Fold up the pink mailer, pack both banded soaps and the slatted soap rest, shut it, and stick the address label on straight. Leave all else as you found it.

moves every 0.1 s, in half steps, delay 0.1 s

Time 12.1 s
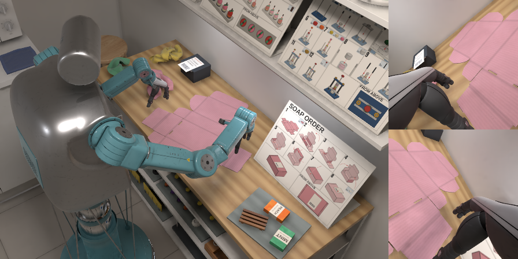C546 R561824541491598482543520588096t515491624i521602625m504603625e511767474 L468824605487598485434480427095t515508624i521398625m504398625e392799575

R503566503m500498500 L502566500m500501500
R497548497t500498500i500501500m500498500 L497546495t500502500i500499500m500502500
R493532487 L491530488
R487520478 L488518482
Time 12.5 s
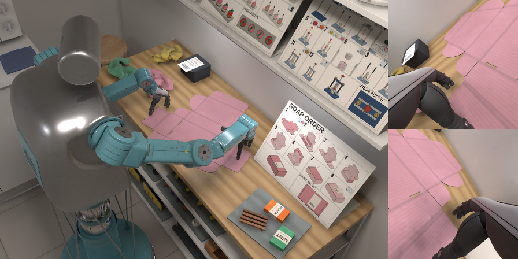C546 R561836542492598482544520588094t515492624i521601625m504601625e508769477 L468837604487598485434480427094t515508624i521399625m504399625e389800572

R482508476500504500500 L489508488500502500500
R473504473500506500500 L488504493500506500500
R461504464500510500500 L483504496500512502500
R450504452498512500500 L478504493499514502500
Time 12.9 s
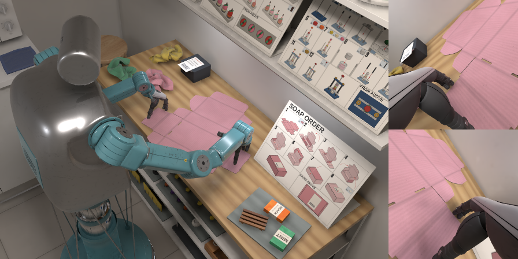C546 R557838536492598483546518587094t515493624i521601625m504601625e507776464 L466838602488598487432482429094t515507624i521399625m504398625e386801572

R444504447499514502500i500499500 L477504489498514500500
R444504447499514502500 L479504489498514500500m500502501
R442502448499514502500m500499500e482518426 L479502491499514502500
R442502448499514502500i500499500e483512430 L479502491499514502500m500503501
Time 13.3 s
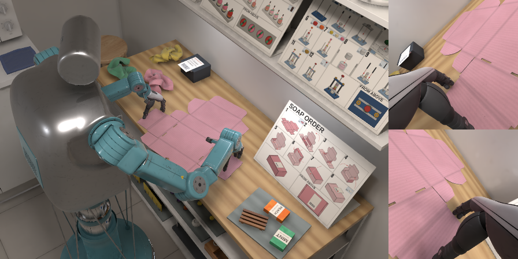C546 R545838526491598485555518582094t515493624i521601625m504601625e503782447 L462838601487598488425482437094t515507624i521399625m504398625e380801572

R443502450499514502500 L479504489499514502500
R443502450499514502500 L480504486499514502500
R441502452499514502500 L480504486499514502500
R441502452498514500500 L480504486499514502500i500501500
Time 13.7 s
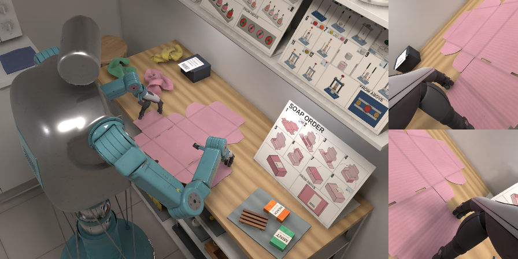C546 R533838515489598486563518576093t515493624i521601625m504601625e498784434 L458838598485598490419482444093t515507624i521399625m504399625e375800573

R441502452498514500500i500498501 L480504486497514503500
R444502456499514502500 L482504486497514503500m500502500
R454502464499510502500 L485504489499510502500
R469502474499508502500 L487504491499508502500m500502500
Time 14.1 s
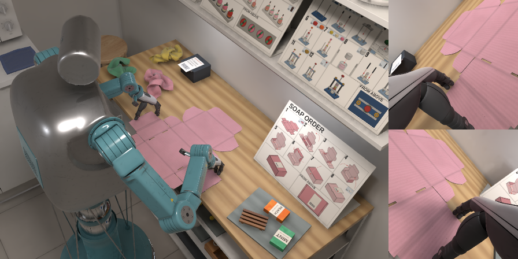C546 R521838506487598487570518569093t515493624i521601625m504600625e493785423 L454838596484598491414482453093t515507624i521399625m504400625e371800574

R482502486 L490504492
R490502492 L492502494
hold
hold
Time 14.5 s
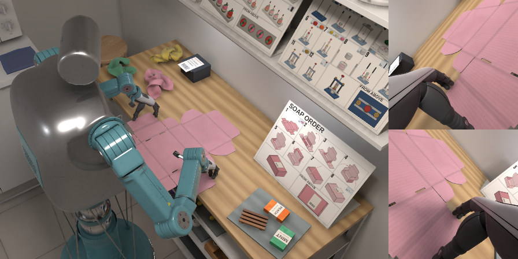C546 R518838503487598487572519567093t515493624i521600626m504600625e491784421 L453838595484598491413482455093t515507624i521399625m504400625e370799574

hold
R518476514503504505500t500501500 L500482502m501501501
R535454527509510512500t500502500i500498500m500499500 L506464501500502500500t500497500i500503500m501503500
R539458528514516517500t500504501m500498500 L520464481502510489500t500497501i500503501m500501500
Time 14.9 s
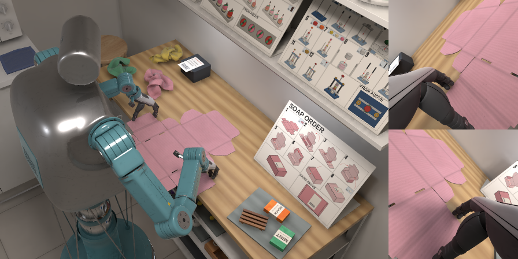C546 R520835505484598489573519566092t515493624i521599626m504600625e494784423 L453836595484598491413481455092t515507624i521400625m504401626e371799575

R530480522518520523500t500508502i500496501m500496501 L531478456503520479500t500491502i500506501m500503500
R523492517520522524500t500501500i500501500m500499500 L534486443504526472500t500497500i500504500m500503500
R523494517522522524500t500504500i500498500m500499500 L531488441504526472500t500499499i500502499m500505500
R521498518522522524500t500496499i500501499m500499500 L516488439504526472500t500502499i500501499
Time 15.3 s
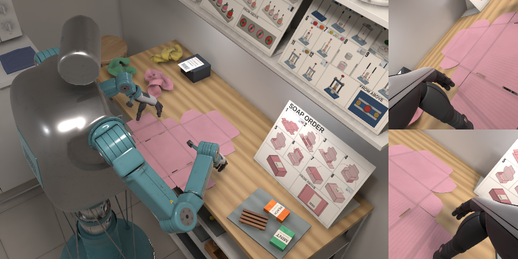C546 R525830510467594505578524558084t516498626i521597626m504598625e495784426 L459831586498600495405496468080t516501626i521406626m504404625e368800571

R520500516520522522500t500498500 L499490436504526472500t499499499i500503500m500505500
R520500514520522522500t500506501i500497501m500496500 L489490435504526472500t499497500i500505500m500504500
R518500514520522524500t500502499i500498500m500498500 L486492431504524472500t500494500i500505500m500505500
R518500516522522524500t500504501i500497501 L486494417504524472500t500496500i500504500m500504500
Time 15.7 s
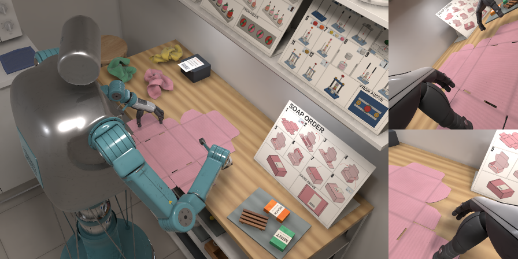C546 R529829514454585525582530549082t516499626i521596626m504595625e494786428 L460828572517598497402517487075t515500625i521409625m504410625e356798567

R520500516522522524500t500495499i500502499m500499500 L486498398502524475500t500494500i500505500m500505500
R518500514520522524500t500497499 L489504394501520479500t500497500i500505500m500505500
R518500514520522522500t500506500i500497500m500497500 L493512401501512485500t500495500i500505500m500505500
R518502516520522522500t500498499i500499500m500498500 L498518414501506494500i500505500m500505500
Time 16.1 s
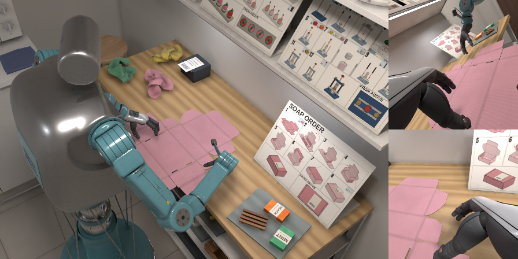C546 R533829518446570545583538541083t515498625i521596626m504594625e492788430 L458828551533594495406533502064t515495625i521415625m504415625e348797557

R518502516520522524500t500502499i500496500m500498500 L501520428t500494500i500505500m500505500
R516500517520522524500t500498500i500501500 L501524451t500491500i500505500m500505500
R516500517520522524500t500507501i500496501m500497500 L499526469t500497500i500503500m500502500
R516502517520522524500t500501500i500499500m500499500 L496528484t501488499i500509499m500505499
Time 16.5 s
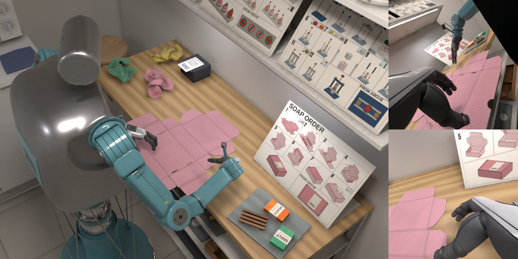C546 R536828523443552564582547534079t515500625i521594626m504592625e490791434 L458833538534594495406534504051t515487625i521421625m504421625e347797546

R516502517520522522500t500501500i500500499 L495526495t500498500i500504500m500503500
R514502517520522522500t500509500i500495500m500497500 L496518499t500496500
R514500517520522524500t500501499i500500499m500498500 L498508500t500496499i500503500m500502500
R514502517520522524500t500501499i500497500 L498510500t501486498i500509499m500505499
